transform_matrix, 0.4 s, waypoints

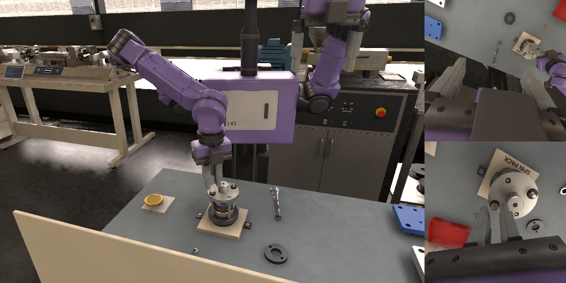R 436 -111 149, 0 0 -100, -39 92 0, 19. L 490 121 465, 0 0 -100, 0 -100 0, 94. Base. Camera 1064 -57 557, -91 -7 -41, -7 100 -2
right matrix: -0.921 -0.389 -0.001 0.436 -0.389 0.921 0.002 -0.111 0.000 0.002 -1.000 0.149; gripper: 0.019
left matrix: 1.000 0.001 -0.001 0.490 0.001 -1.000 0.001 0.121 -0.001 -0.001 -1.000 0.465; gripper: 0.094
base: 0.000 0.000 0.000

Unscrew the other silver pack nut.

right matrix: -0.743 0.670 -0.001 0.436 0.670 0.743 0.001 -0.111 0.001 0.000 -1.000 0.146
left matrix: 1.000 0.001 0.000 0.490 0.001 -1.000 0.001 0.121 0.000 -0.001 -1.000 0.465
